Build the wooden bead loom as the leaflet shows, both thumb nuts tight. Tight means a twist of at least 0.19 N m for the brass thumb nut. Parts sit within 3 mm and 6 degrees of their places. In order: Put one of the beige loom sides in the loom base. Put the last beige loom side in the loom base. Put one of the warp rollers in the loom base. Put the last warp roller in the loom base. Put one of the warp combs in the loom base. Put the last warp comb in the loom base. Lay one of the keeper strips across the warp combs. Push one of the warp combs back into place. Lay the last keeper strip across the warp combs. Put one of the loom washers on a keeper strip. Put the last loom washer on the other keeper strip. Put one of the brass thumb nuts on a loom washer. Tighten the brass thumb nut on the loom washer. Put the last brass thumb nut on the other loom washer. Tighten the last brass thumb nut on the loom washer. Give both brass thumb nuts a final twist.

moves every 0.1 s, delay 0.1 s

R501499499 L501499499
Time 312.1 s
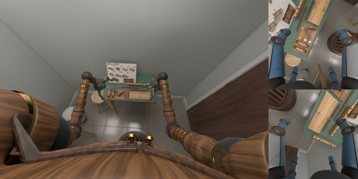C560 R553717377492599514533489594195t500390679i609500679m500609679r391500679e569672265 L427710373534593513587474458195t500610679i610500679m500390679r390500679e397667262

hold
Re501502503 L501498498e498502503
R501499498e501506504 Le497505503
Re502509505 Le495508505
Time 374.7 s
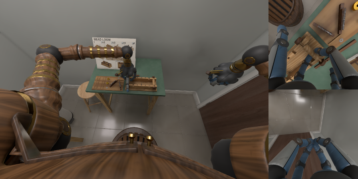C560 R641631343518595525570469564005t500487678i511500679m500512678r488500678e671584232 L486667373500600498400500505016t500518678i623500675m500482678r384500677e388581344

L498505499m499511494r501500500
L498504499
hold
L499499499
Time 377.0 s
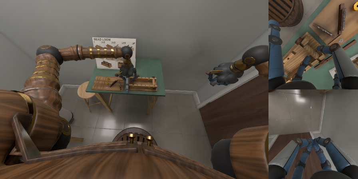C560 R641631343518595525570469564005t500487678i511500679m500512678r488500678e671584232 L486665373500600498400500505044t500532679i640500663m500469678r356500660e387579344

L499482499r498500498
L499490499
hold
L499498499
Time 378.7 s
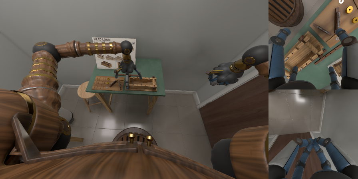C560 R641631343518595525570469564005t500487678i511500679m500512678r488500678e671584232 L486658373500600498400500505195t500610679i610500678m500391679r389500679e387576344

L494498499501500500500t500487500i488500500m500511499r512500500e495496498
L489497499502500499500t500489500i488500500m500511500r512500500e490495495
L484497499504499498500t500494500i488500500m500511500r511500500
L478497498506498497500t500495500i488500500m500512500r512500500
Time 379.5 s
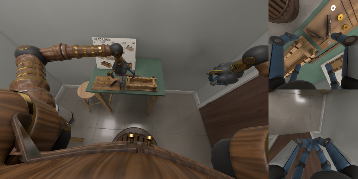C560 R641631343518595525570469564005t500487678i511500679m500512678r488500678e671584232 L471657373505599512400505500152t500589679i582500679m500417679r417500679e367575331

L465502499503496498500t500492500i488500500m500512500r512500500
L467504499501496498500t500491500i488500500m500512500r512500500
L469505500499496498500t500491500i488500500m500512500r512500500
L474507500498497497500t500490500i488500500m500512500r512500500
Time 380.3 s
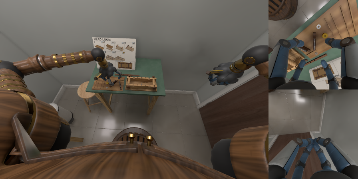C560 R641631343518595525570469564005t500487678i511500679m500512678r488500678e672584233 L449663373511599513401512491098t500565679i553500679m500447679r447500679e351580312

L497509499t500488500i488500500m500512500r512500500
L499506499t500487500i488500500m500513500r513500500
L500504499t500487500i488500500m500513500r513500500
L500503499t500487500i493500500m500507500r507500500
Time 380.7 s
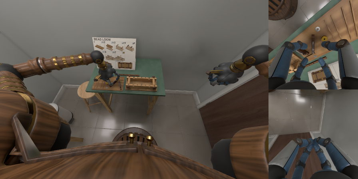C560 R641631343518595525570469564005t500487678i511500679m500512678r488500678e671584233 L448667373511598514401513490066t500548679i538500679m500462679r462500679e351582311

L499502499t500487500i494500500m500506500r506500500
L499501499t500490499i499500499m500502499r502500499
L500501499t500497498i492500497m500508497r508500497
Lt500498500i498500500m500502500r502500500
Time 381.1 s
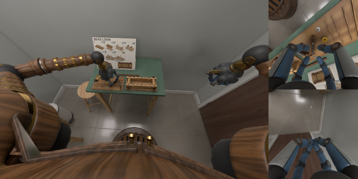C560 R641631343518595525570469564005t500487678i511500679m500512678r488500678e671584233 L448668373511598514401513490044t500533679i531500679m500469679r469500679e351582311

L499500500t500499500i499500500m500501500r501500500
Lt500496499i497500499m500503499r503500499
Lt500499500i501500500m500499500r499500500
Li499500500m500501500r501500500
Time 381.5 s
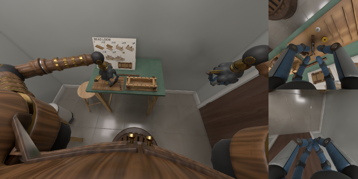C560 R641631343518595525570469564005t500487678i511500679m500512678r488500678e671584233 L448668373511598514401513490039t500531678i528500678m500472678r472500678e351582311

Lt500498499i496500498m500505498r505500498
Lt500494497i490500496m500510496r510500496
Lt500499500i502500501m500497501r497500501
Li503500501m500497501r497500501
L500503499t500499500i499500500m500501500r501500500
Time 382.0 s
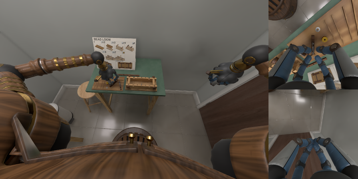C560 R641631343518595525570469564005t500487678i511500679m500512678r488500678e671584233 L448668373511598514401512490033t500528677i525500677m500476677r475500677e351582311

L500509498t500502501i502500501m500498501r498500501
L500515498500499500500t500499500i498500500m500501500r502500500
L499518499t500501501i505500502m500495502r495500502
L499515499
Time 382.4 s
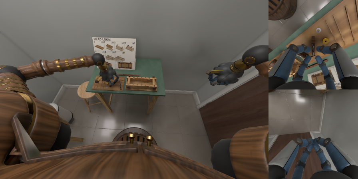C560 R641631343518595525570469564005t500487678i511500679m500512678r488500678e671584233 L448673373511598513401512490034t500529678i525500677m500475677r475500677e352586311

L500510499t500501501
L500506499
hold
hold
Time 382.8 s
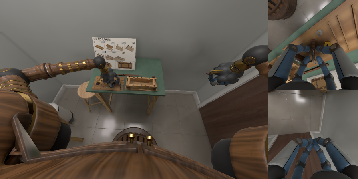C560 R641631343518595525570469564005t500487678i511500679m500512678r488500678e671584233 L448678373511598513401512489039t500530679i529500678m500471679r471500679e352588311

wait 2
Lt500497500i498500500m500502500r502500500
Lt500492500i492500500m500508500r508500500
Lt500488500i489500500m500512500r512500500
Lt500492500m500508500r508500500
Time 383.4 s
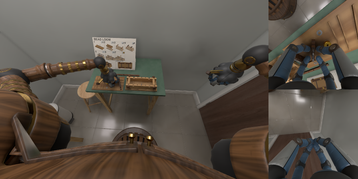C560 R641631343518595525570469564005t500487678i511500679m500512678r488500678e671584233 L448677373511598514401512489033t500526679i527500679m500473679r473500679e352588311

Lt500496498i495500497m500506497r506500497
Lt500495496i492500495m499508495r508500495
L499498499t500493496i490501494m499510494r510499494
L499490499r508498496
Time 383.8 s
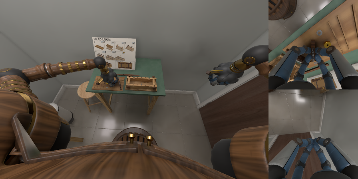C560 R641631343518595525570469564005t500487678i511500679m500512678r488500678e671584233 L448677373511598514401512490017t500519678i519498677m502482677r482501677e352588311

L501480499500499500500t500495497i493504496m497507496
L507468499501497500500t500495497i494505497r506496497e501483507
L515460498503494500500i494506497m496506497e505480512
L530460496506492500500e514485521
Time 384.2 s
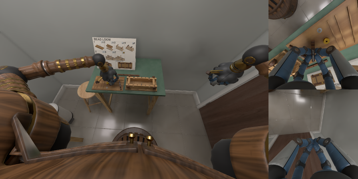C560 R641631343518595525570469564005t500487678i511500679m500512678r488500678e672584233 L450667373511598515402513486015t500518677i518498676m502483677r483502677e352582313

L544465495508490500500e524491531
L553474495507488499500i494506497m495506497r506495497
L557481496505487497500
L558487496502487495500i494507497r506494497
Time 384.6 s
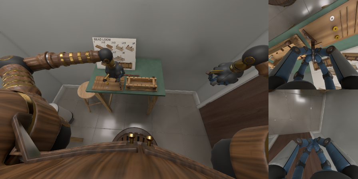C560 R641631343518595525570469564005t500487678i511500679m500512678r488500678e671584233 L470653372508596527405516472015t500518677i518498677m502483677r483502677e366581329

L558491495499487493500e545515533
L558495495498487491500e546514529
L558497495496488490500i494508497m494507497r506493497
L558499495494489489500
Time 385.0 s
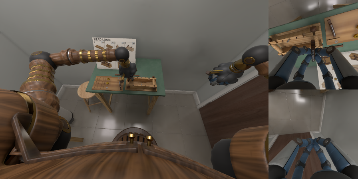C560 R641631343518595525570469564005t500487678i511500679m500512678r488500678e671584233 L496650370513595527415525453016t500518677i518498677m502483677r483501677e386588342

L557502496492490488500e539526513
L553506497492492488500e535523509
L547508497493494490500e531522506
L536512497495496492500m493507496e525520503
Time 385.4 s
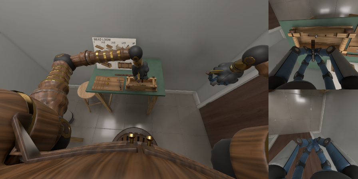C560 R641631343518595525570469564005t500487678i511500679m500512678r488500678e671584232 L522652369524595518428530438016t500518677i518498677m502483677r483501677e403598347

L525515497498497495500
L512514498
L502511499500500498500
L498508500
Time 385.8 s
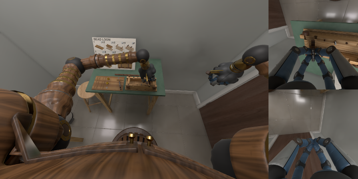C560 R640631343518595525570469564005t500487678i511500679m500512678r488500678e671584232 L532657368529594516432532434016t500518677i518498677m502483677r483501677e407603347

L498505500
L498502499t501494497m492507496r506492496
L499501499
L499500499
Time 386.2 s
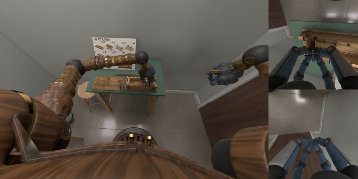C560 R641631343518595525570469564005t500487678i511500679m500512678r488500678e671584232 L531660368530594515433532434016t500518677i518498677m502483677r483501677e407604346

hold
hold
L499500499501500501500
L499503500
L500504500501501501500
